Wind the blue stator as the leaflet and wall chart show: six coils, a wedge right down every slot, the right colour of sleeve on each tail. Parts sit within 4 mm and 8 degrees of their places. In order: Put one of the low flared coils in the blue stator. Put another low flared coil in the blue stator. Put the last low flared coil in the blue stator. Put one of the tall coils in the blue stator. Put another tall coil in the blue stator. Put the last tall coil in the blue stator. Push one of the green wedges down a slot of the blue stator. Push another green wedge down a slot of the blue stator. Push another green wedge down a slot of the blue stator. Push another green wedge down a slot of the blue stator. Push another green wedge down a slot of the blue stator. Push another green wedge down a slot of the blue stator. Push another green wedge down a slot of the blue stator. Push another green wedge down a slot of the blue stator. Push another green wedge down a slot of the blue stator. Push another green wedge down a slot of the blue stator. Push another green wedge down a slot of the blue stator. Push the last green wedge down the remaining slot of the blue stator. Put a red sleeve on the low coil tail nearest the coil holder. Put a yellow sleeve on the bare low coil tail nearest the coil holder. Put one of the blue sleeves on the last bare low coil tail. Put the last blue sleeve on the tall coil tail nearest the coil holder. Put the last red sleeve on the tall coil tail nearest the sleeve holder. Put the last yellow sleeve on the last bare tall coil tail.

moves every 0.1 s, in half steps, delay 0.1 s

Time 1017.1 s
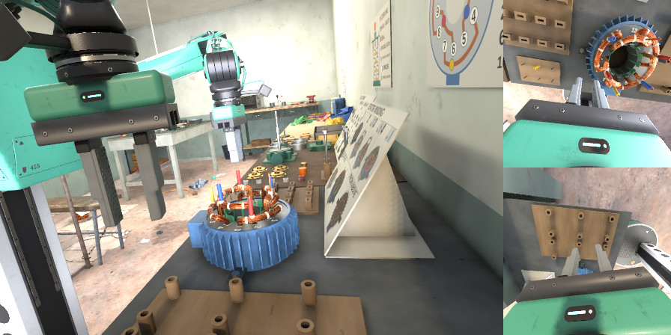C514 R468527317501600500400501496032e385470274 L488539427502600498475498403021e475457515

L496554602502500500500e476532581
L496556603e470530579
L496554603502500502500
L498554604
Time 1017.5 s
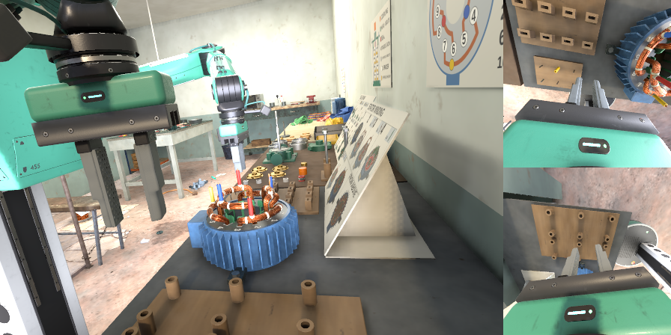C514 R468527317501600500400501496032e385470274 L488551448502600498475499403021e470463533

L497554598
L497558577502498500500
L497558551e490524518
L499554524502500500500
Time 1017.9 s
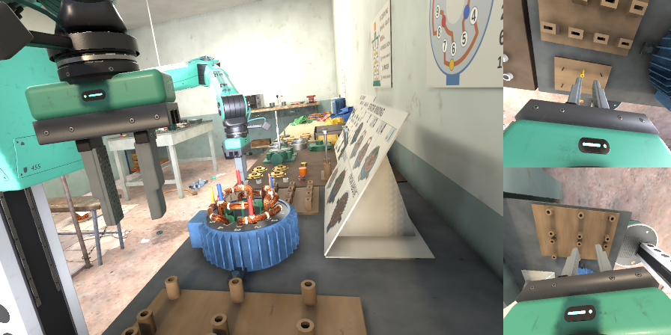C514 R468527318501600500400501496032e385470274 L488563466501600499475499403021e462471548

L499542506
L498530500
L498518500
L498508502
